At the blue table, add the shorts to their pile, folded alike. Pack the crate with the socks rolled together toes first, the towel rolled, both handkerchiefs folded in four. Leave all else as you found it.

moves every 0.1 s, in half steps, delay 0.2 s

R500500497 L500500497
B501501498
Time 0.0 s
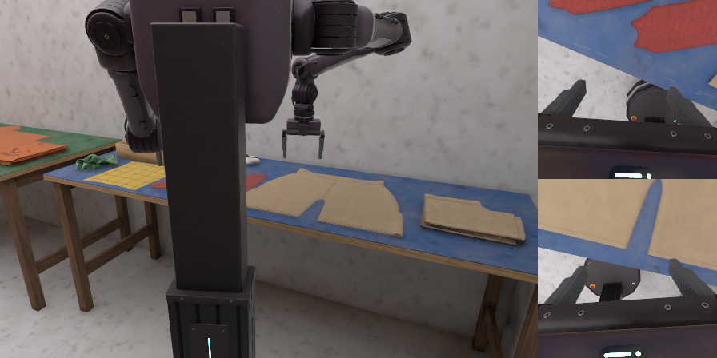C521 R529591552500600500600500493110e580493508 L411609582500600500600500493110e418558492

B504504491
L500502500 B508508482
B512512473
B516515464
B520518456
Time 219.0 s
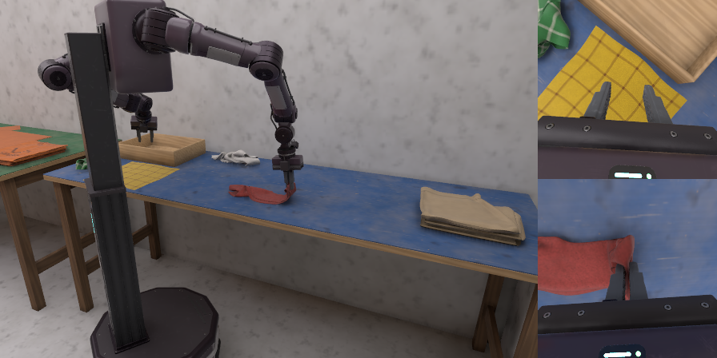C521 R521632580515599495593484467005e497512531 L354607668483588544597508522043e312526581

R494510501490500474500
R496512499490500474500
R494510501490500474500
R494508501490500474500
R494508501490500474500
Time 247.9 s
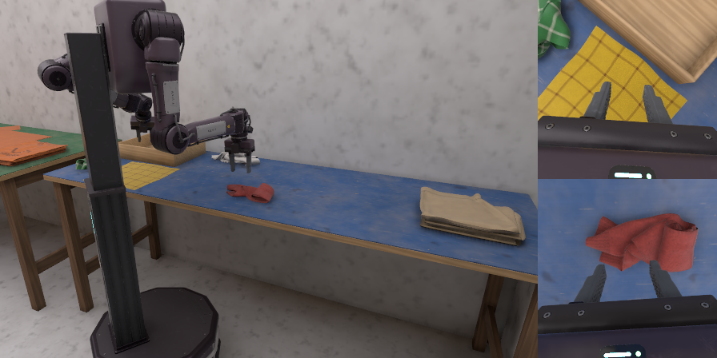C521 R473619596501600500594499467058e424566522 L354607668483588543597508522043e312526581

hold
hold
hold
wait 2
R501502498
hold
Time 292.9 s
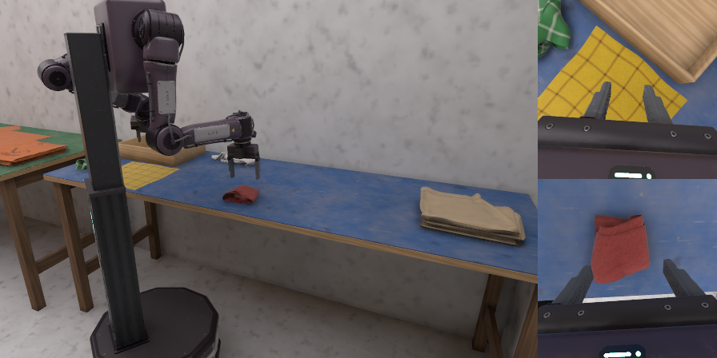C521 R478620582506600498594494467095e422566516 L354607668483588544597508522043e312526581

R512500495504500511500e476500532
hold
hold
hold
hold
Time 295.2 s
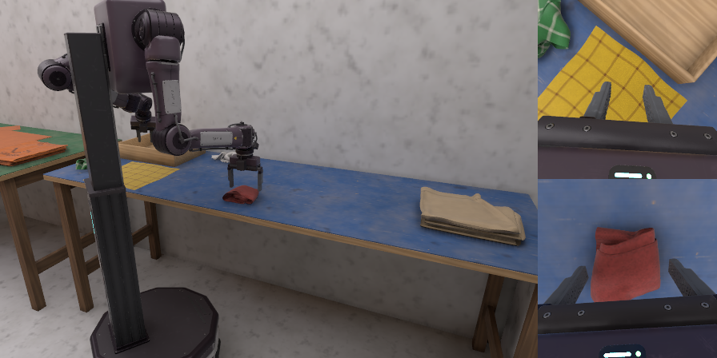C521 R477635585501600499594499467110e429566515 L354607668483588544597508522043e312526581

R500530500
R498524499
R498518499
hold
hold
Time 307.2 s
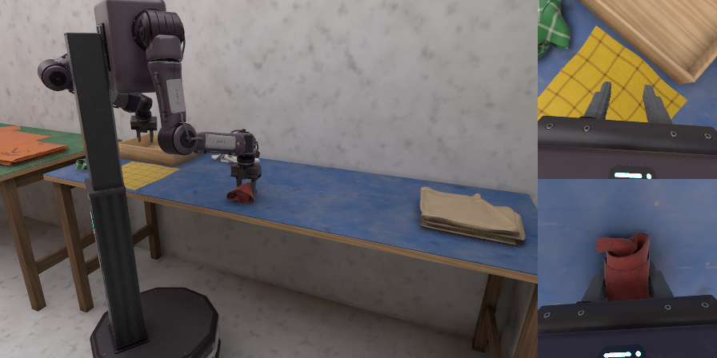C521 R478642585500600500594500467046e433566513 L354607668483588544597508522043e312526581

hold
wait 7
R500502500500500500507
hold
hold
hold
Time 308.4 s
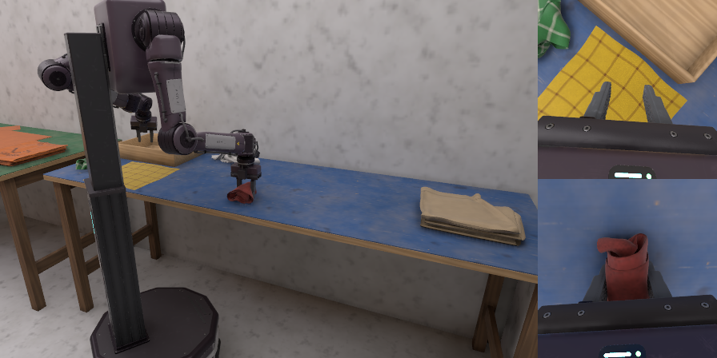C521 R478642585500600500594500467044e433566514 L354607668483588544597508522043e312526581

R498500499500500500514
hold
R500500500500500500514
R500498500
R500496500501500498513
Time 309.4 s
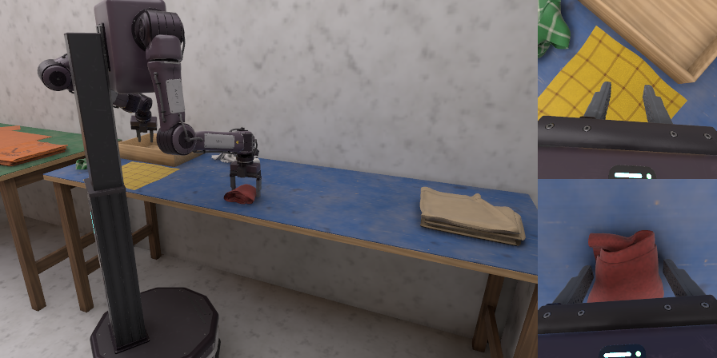C521 R477639585502600499594498467095e432566512 L354607668483588543597508522043e312526581

R483464499496500489492
R482466500496500486500
R482472500494500485481
R482478500494500485500
R482484500494500485477
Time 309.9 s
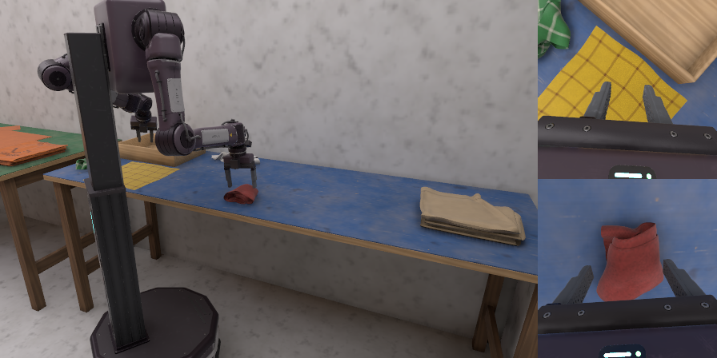C521 R473630585514599495593486467093e435564506 L354607668483588544597508522043e312526581

R484490500495500488500
R489494501496500492500
hold
hold
R489506491501500498494
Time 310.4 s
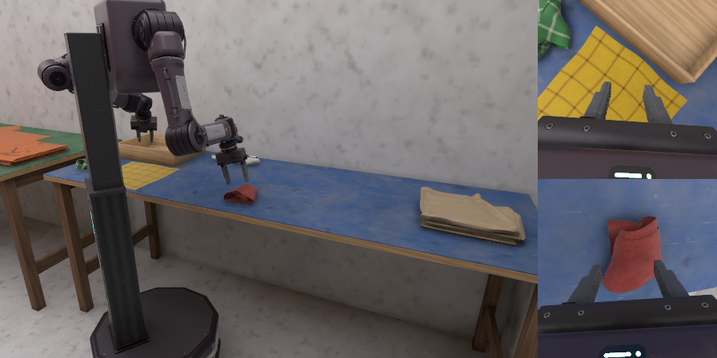C521 R470627586523597492591475468070e441563504 L354607668483588544597508522043e312526581

R480512483500500497481
R472520477498500496500
R469526475498500496491
R477528481
R488526490500498497500
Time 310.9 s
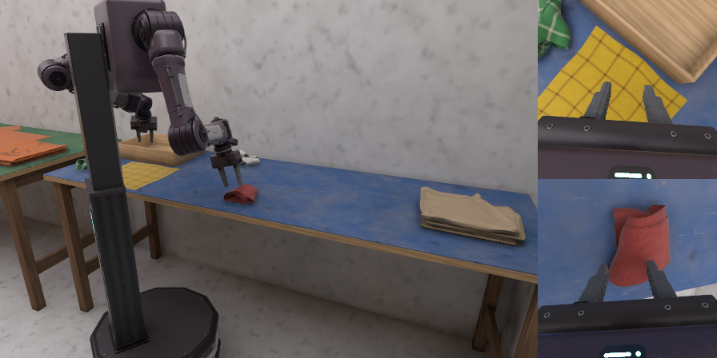C521 R464631581526596491591473468042e445560499 L354607668483588544597508522043e312526581

R494528495
R498528499500500500500
R498528499
R499528502
R500524500
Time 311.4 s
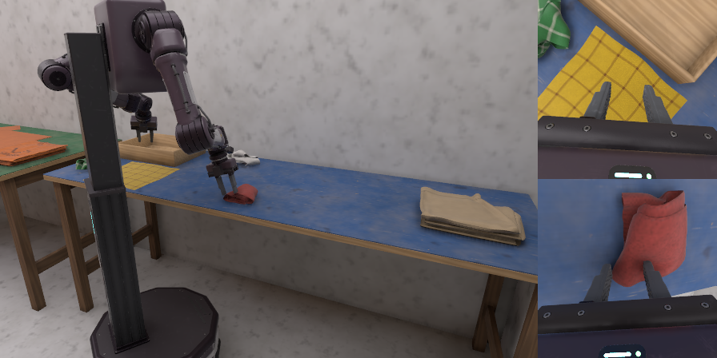C521 R462638580527596491590471469042e450559500 L354607668483588544597508522043e312526581

R498518499
R500510500500500500497
R501506498500500500496
R501506498500500500509
hold
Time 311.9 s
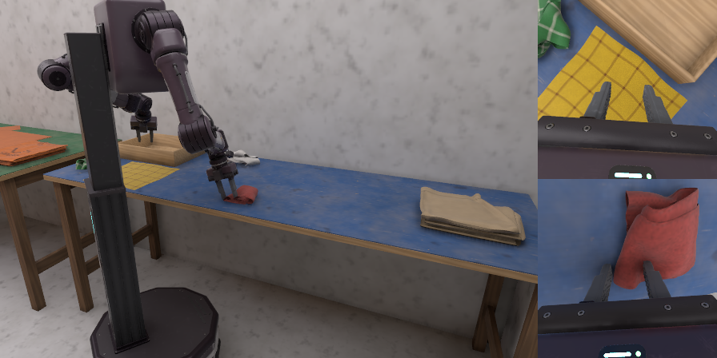C521 R462641580527596491591471469042e451559501 L354607668483588544597508522043e312526581

hold
hold
hold
hold
hold
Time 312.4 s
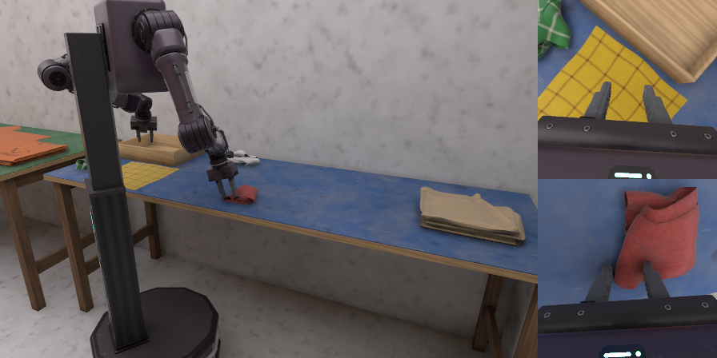C521 R463641580527596491590471469040e451559501 L354607668483588544597508522043e312526581

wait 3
R501504498498500493496
R504504498495500488500
R508506496496500486500
R512506495496500486500
R516504493496502486496
R518504494496502489500
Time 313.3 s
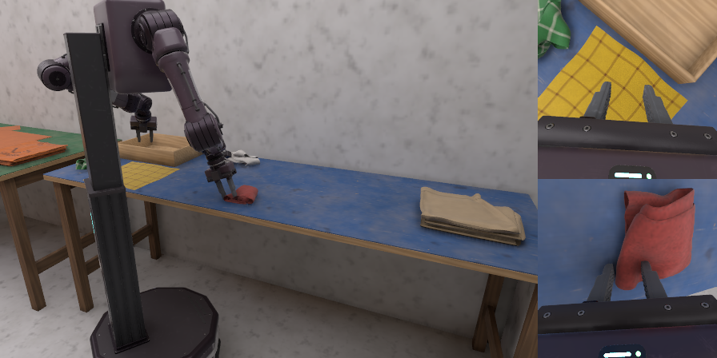C521 R463640580536593488588462470037e456558504 L354607668483588544597508522043e312526581

R514502496497500495496
R511502496
R504500498501500498496
hold
R498500499502500501496
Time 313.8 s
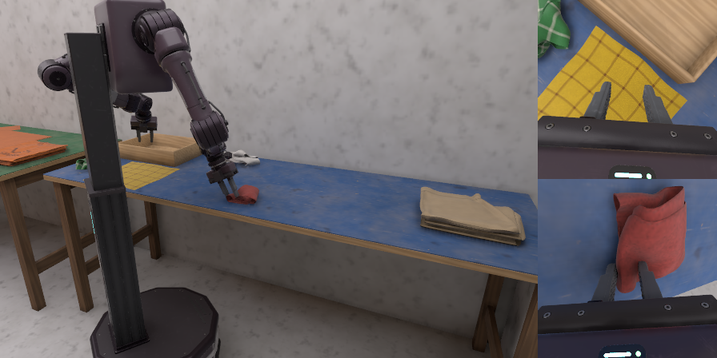C521 R466640579540591486586458470025e459557505 L354607668483588544597508522043e312526581

R500498500
R500500500499500502496
R497500500
R497502500502500501496
hold
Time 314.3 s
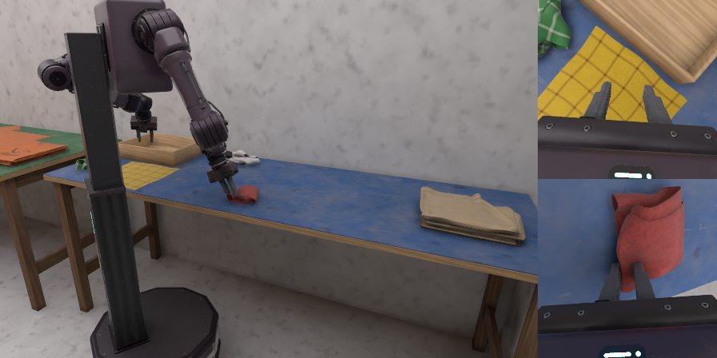C521 R466640579539591486586458470017e458557504 L354607668483588544597508522043e312526581

R501502498500500500497
hold
R498502499500500500497
hold
R498502499500500500497
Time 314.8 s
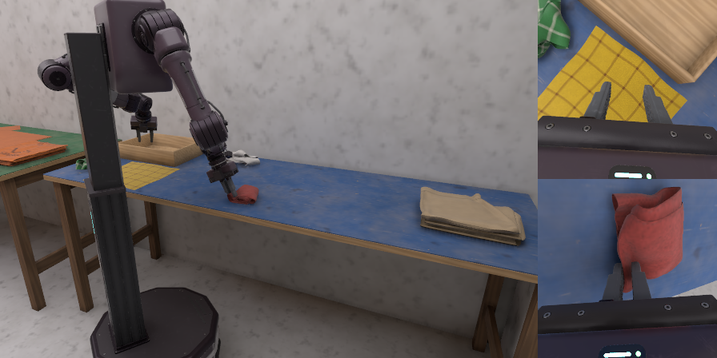C521 R466640579539591486586459470008e458557504 L354607668483588544597508522043e312526581

R500502500
hold
hold
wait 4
R500494500502500504500
R503484500504500511500
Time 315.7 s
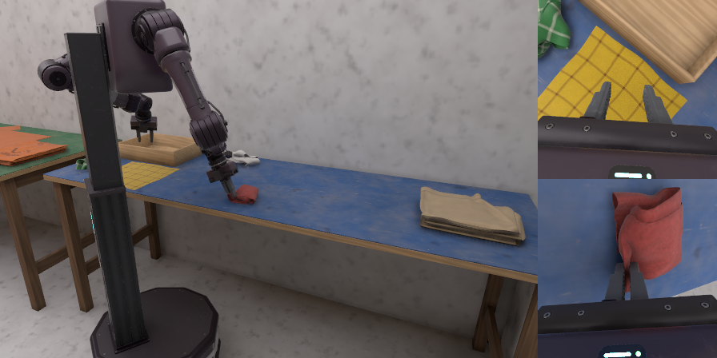C521 R466640579539591486586459470006e458557504 L354607668483588544597508522043e312526581

R508474496506500518500
R514468496508500522500
R518466494508500522500e409518475
R523468491508500519500e408518492
R530470489506500515500e417516509
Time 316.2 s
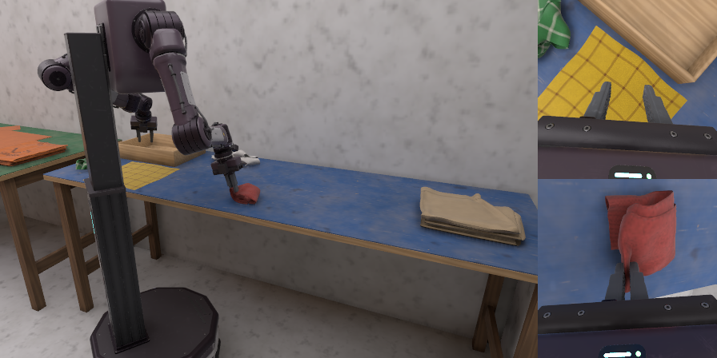C521 R468632578523597492592476468006e442560496 L354607668483588544597508522043e312526581

R536472488504500514500e426516527
R539472488504502514500
R541474485504502511500
R542480483504500511500
R542486483504500514500
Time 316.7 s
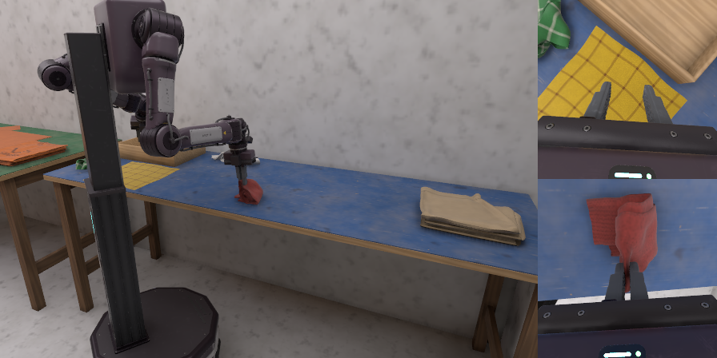C521 R478624575508600497594491467006e421564505 L354607668483588544597508522043e312526581

R541492485504502514500
R543500486504500514500
R544508484504500514500
R541514485506500515500
R541516485506500515500
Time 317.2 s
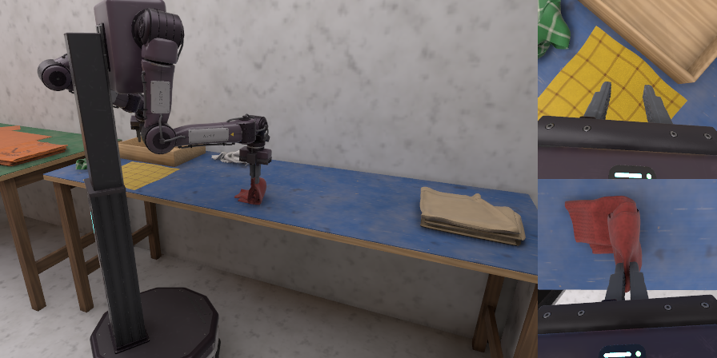C521 R490622570495600502594506467006e418566525 L354607668483588544597508522043e312526581

R541518485504500514500
R540520486504500514500
R537522486504502514500
R534526487506502515500
R533528485506500515500
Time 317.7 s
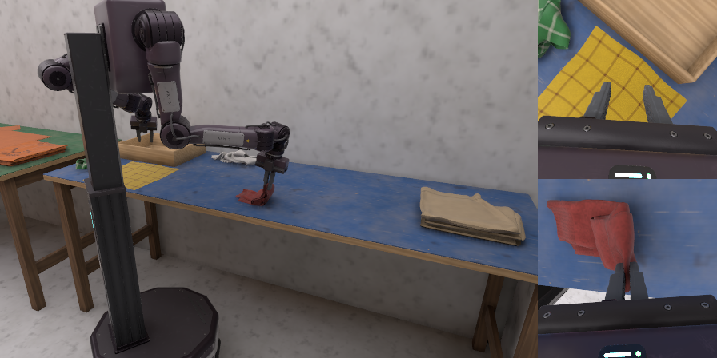C521 R501627567480598507592521468006e429565536 L354607668483588544597508522043e312526581

R531532487504500514500
R529534490504500514500
R522530492504500511500
R515522494504500508500
R507512495
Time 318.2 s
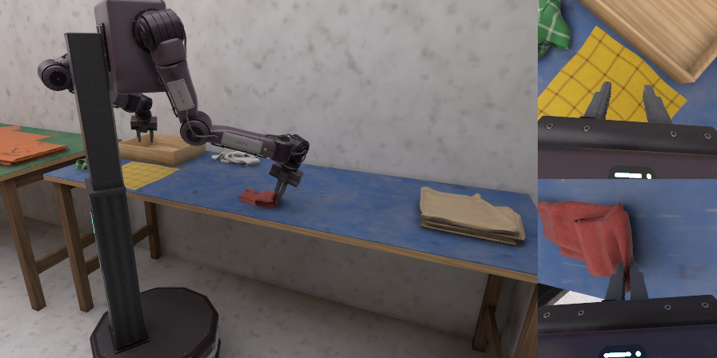C521 R509635564467594511588535469006e445562537 L354607668483588544597508522043e312526581

hold
hold
hold
R496502502500500500505
R493502502500500500507
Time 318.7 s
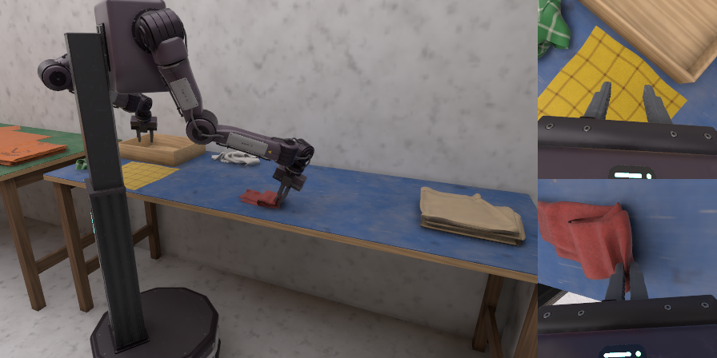C521 R510637563465593512588537469006e447562537 L354607668483588543597508522043e312526581

R492500504
R490500502500500500508
R492502501
R494502501500500500506
hold
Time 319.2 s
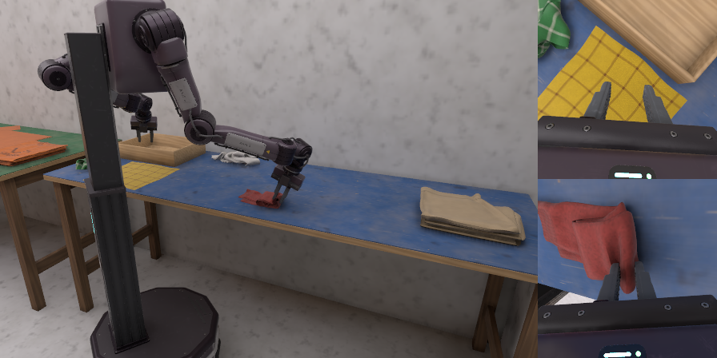C521 R508637564465593512588537469019e445562537 L354607668483588544597508522043e312526581

R497500500500500500505
hold
R498496499500500500504
R505486497
R512478495500500500503
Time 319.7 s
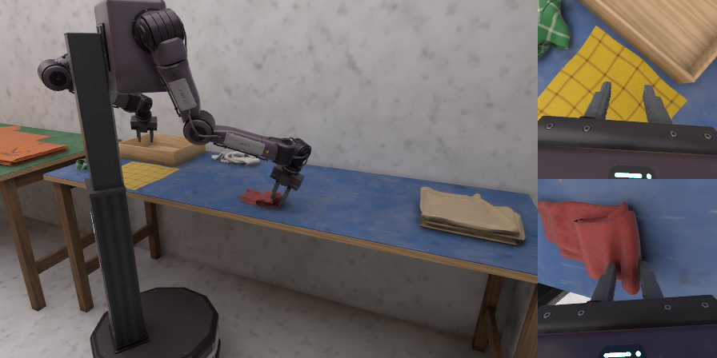C521 R508636564465593512588537469034e445562538 L354607668483588544597508522043e312526581

R507478498496500489500
R497482503492500478503
R491482511490500474500
R490482515490500471500
R487486515490500471500
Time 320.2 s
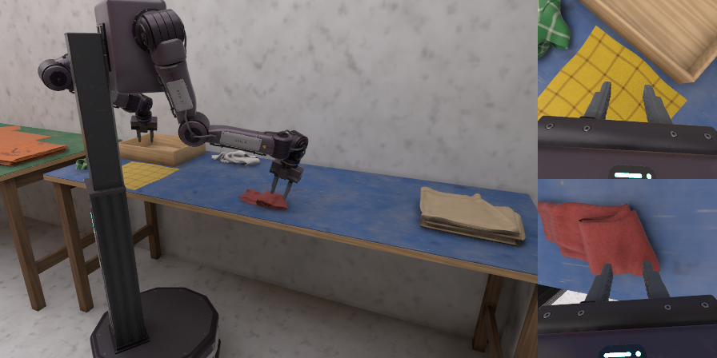C521 R509630565478597507592523468040e438564535 L354607668483588543597508522043e312526581

R484490516492500472504
R483494514492500472500
R480498515492500472500
R476500514490500474500
R472500516490500474500
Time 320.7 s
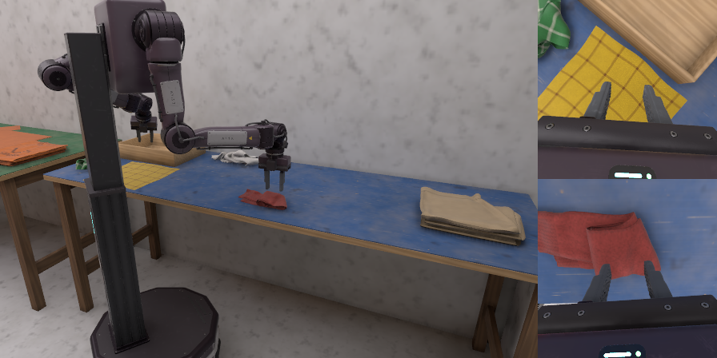C521 R505627569506600498594494467044e431566518 L354607668483588543597508522043e312526581

R468500517492500472500
R466502516493500474500
R471502513494498479500
R478504508494498485500
R486504504
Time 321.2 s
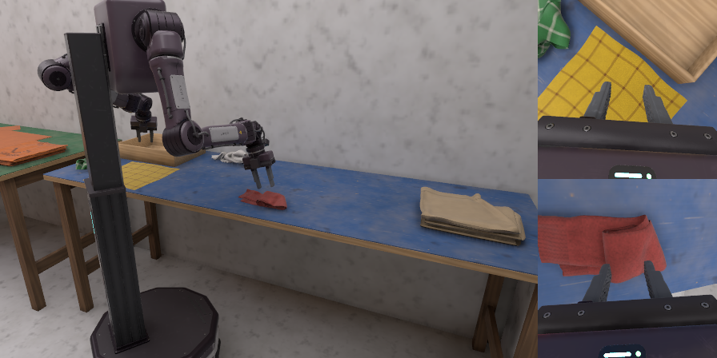C521 R496627573530595490590469469044e444561498 L354607668483588544597508522043e312526581

hold
hold
hold
R498510499502500501500
R497522500502500504497
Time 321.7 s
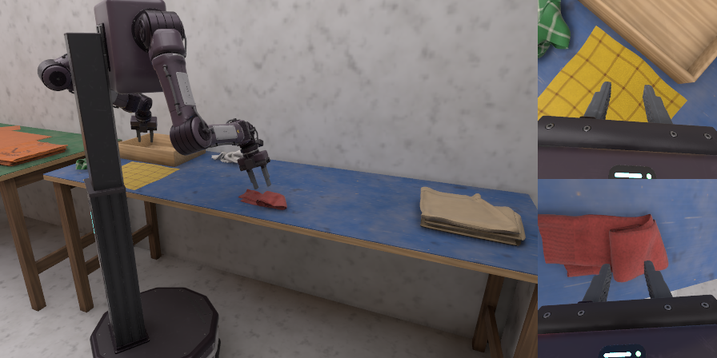C521 R495627574533594489589466469044e447559497 L354607668483588544597508522043e312526581

R496530502502500507500
R494534501502500507500
R497534500502500504500
R501530498
R501524498
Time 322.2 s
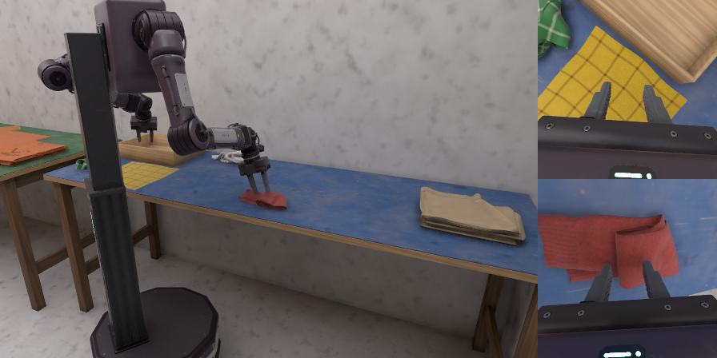C521 R494634574528596490590470469041e445561499 L354607668483588544597508522043e312526581

R498520499
R498514499
R500510500
hold
hold
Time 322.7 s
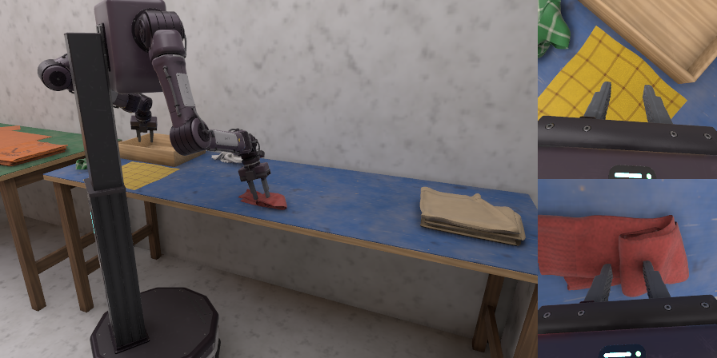C521 R494639574528595490590470469041e446560500 L354607668483588544597508522043e312526581

hold
R503502500498500493496
R507500498496500486500
R508500496494500485500
R509500495494500485500
R509500495494500485500
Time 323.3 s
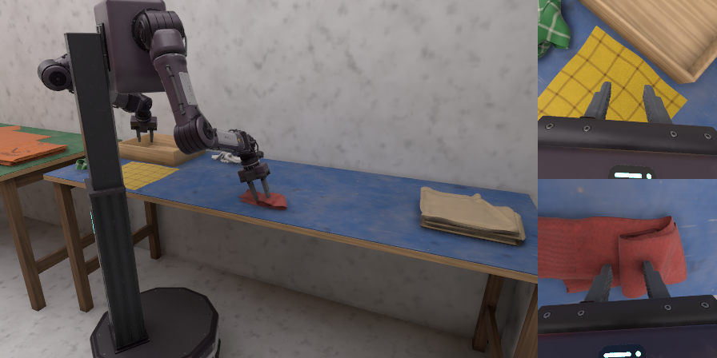C521 R495639574534593488588464469041e452558499 L354607668483588544597508522043e312526581

R509498495494500485496
hold
R501500498500500497496
R498500499500500500500
R498500499502500501496
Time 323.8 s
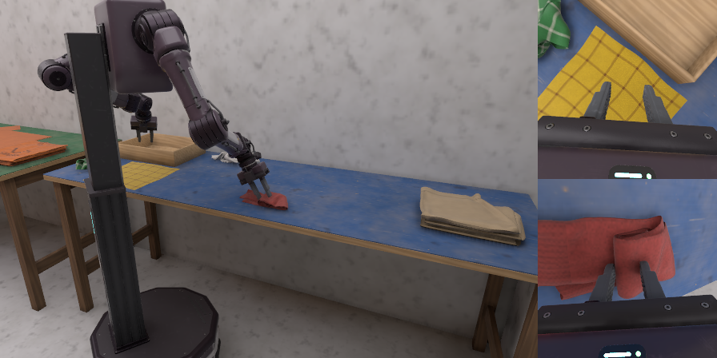C521 R497638573544588484583453471029e459555499 L354607668483588544597508522043e312526581

hold
R500500500499500502496
hold
R500500500502500501496
hold
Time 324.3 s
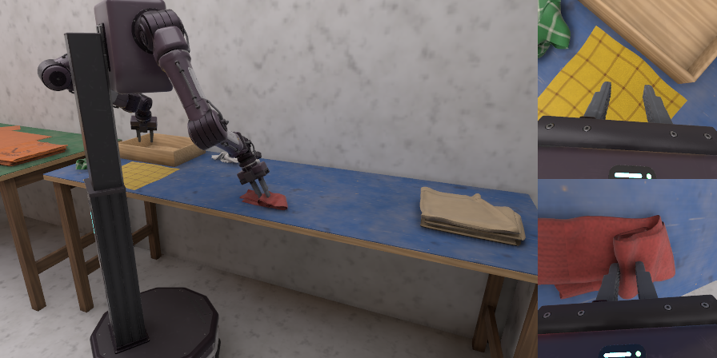C521 R497638573544589484584454471021e458556499 L354607668483588544597508522043e312526581

R498502499500500500496
hold
R499502502500500500496
hold
R498500499500500500497
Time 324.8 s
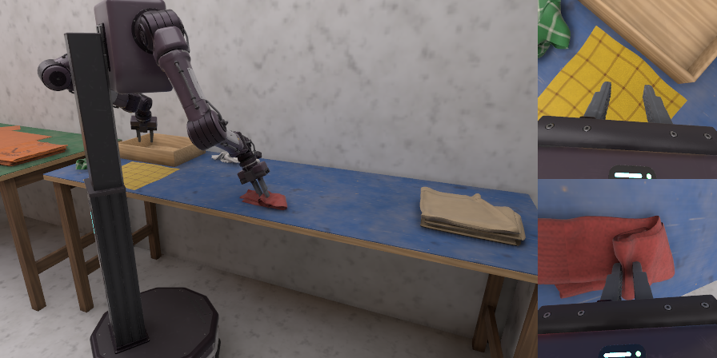C521 R497638573543589485584454471010e458556499 L354607668483588544597508522043e312526581

hold
hold
hold
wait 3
R503496500499498504500
R507486501495494509500
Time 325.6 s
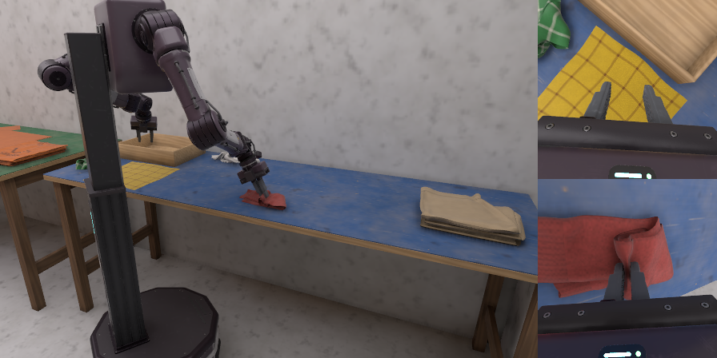C521 R497637573543589485584454471008e458556499 L354607668483588544597508522043e312526581

R512478502493492515500
R516474500492492519500
R520478498489490520500
R521486499489488520500
R521492499492486519500
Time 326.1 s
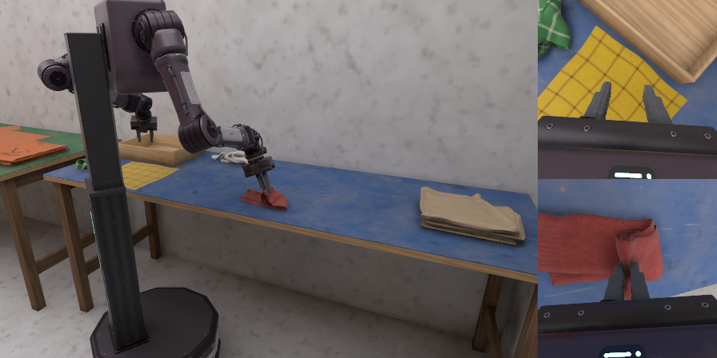C521 R501631573531593481592465480008e450560503 L354607668483588544597508522043e312526581

R523494501495484519500
R524496499495484519500
R526498500493484518500
R527498502494484516500
R527498502496484517500
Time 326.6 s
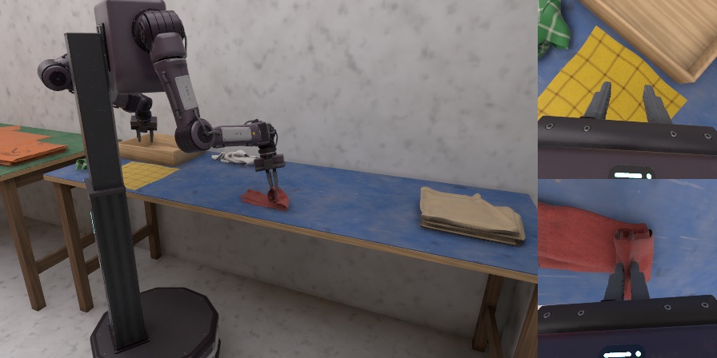C521 R508630573516596479598482496008e447563514 L354607668483588544597508522043e312526581

R526500500495484519500
R526500503496484517500
R526500503499482517500
R523502503502482517500
R520508504504482517500
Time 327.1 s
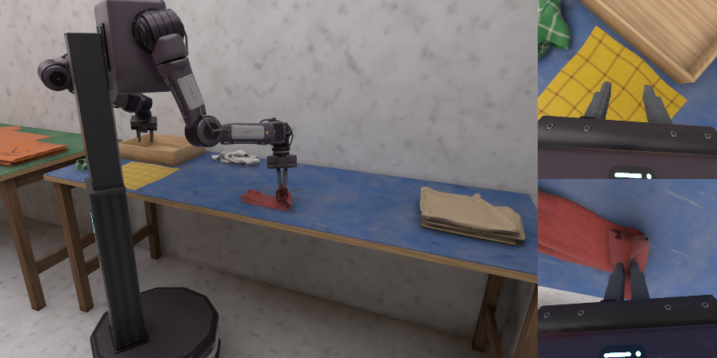C521 R515629574503597477599500512008e452562526 L354607668483588544597508522043e312526581

R520512504507484516500
R522514505507484516500
R523516506507482516500
R522518508507482516500
R522520508507484516500
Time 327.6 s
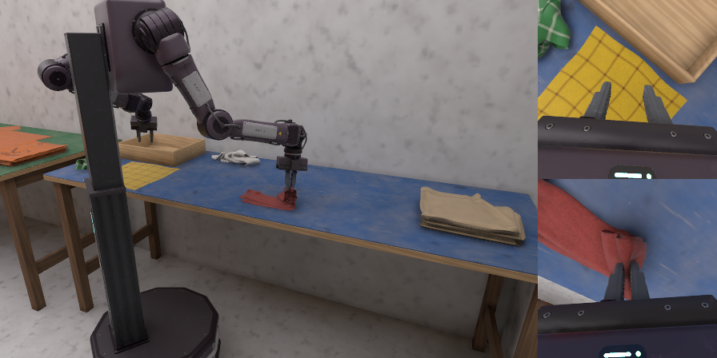C521 R521632575490598482595515529008e461557533 L354607668483588544597508522043e312526581

R524520509508486519500
R525520510506488521500e568434543
R522518511504492517500e563426549
R513514506504494511500
R504508498
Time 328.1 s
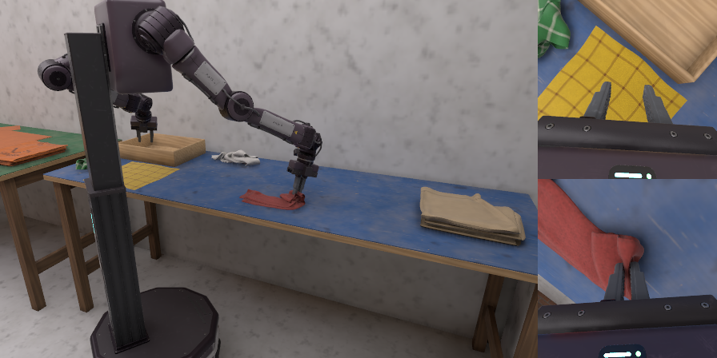C521 R528637578475596486586529541008e477541544 L354607668483588544597508522043e312526581

hold
R498504496
hold
hold
R496502499
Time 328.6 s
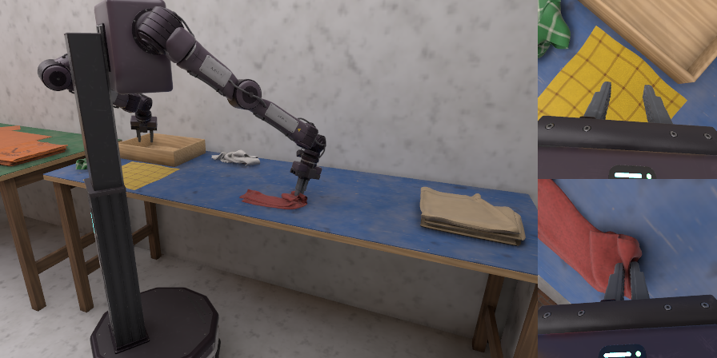C521 R529638578473595486585530543008e480537547 L354607668483588544597508522043e312526581

R493502496499500502505
R492502494e491514492
R493500496500500500512e486520489
R493502496
R494500498500500500506
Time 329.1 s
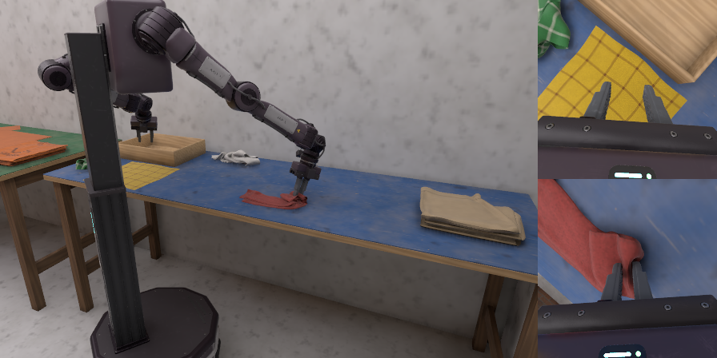C521 R528638577473595486585531542020e478540545 L354607668483588543597508522043e312526581

R496500499
R498496499500500500503
R503486500
R504478501501500498505
R503472503
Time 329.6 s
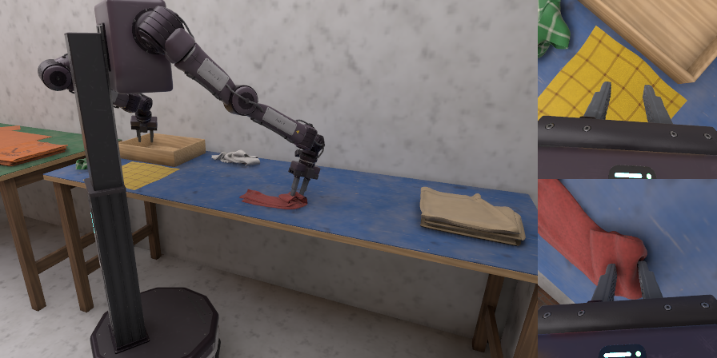C521 R527637577473595486585531542029e477542544 L354607668483588543597508522043e312526581

R500470500501502498513
R493472496505510491500
R481476492507516482514
R470480483508518478500
R464482478509520479514
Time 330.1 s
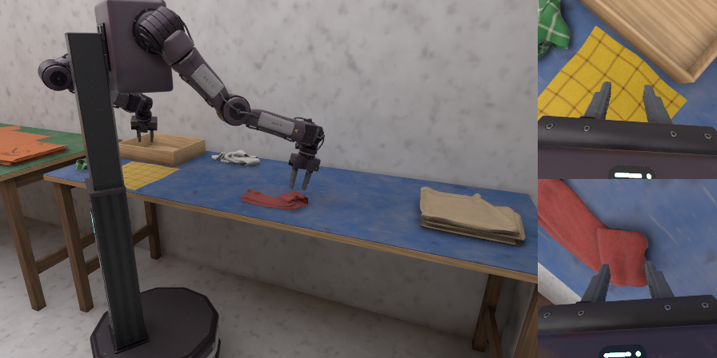C521 R526629577480597490590523538060e467552538 L354607668483588543597508522043e312526581

R461486475507522482500
R462490477506522484514
R465494476504526485500
R468496473502528488508
R474500478501524493500
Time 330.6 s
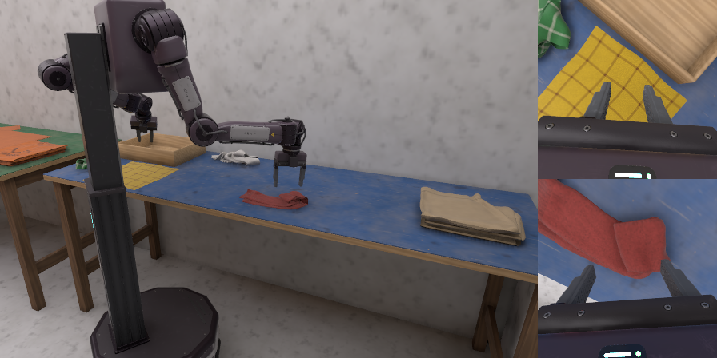C521 R517624571496600499598504518088e444564529 L354607668483588543597508522043e312526581

R481502485501516496500
R489502491501508498500
hold
hold
hold
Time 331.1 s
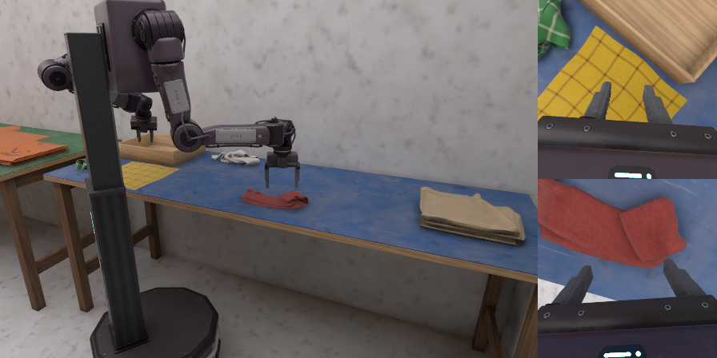C521 R512624567500600500600500505096e437565525 L354607668483588544597508522043e312526581

B500499503
B501494513
B502487527
B503480540
B504474551
B505470560
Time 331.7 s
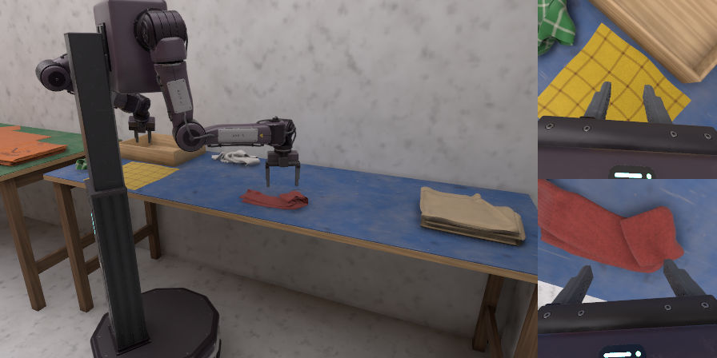C521 R514624572500600500599500511096e443565526 L350607664480588542596508527043e314526571

B506467568
B507465572
B507464573
B507465570
B507468565
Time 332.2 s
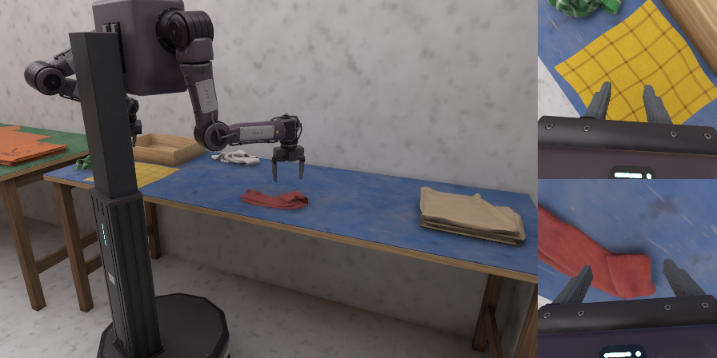C521 R520624591500600500594500535096e463565530 L339607640470588536586508550043e326526540

B506472559
B504477549
B503482537
B502488524
B500495511
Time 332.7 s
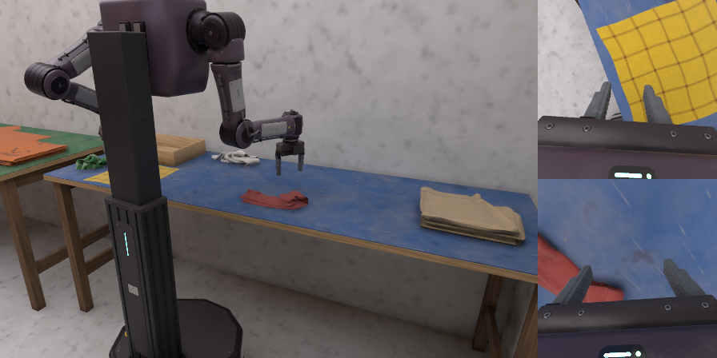C521 R521624610500600500584500555096e478565537 L334607617463588529573508568043e342526519

hold
hold
hold
hold
hold
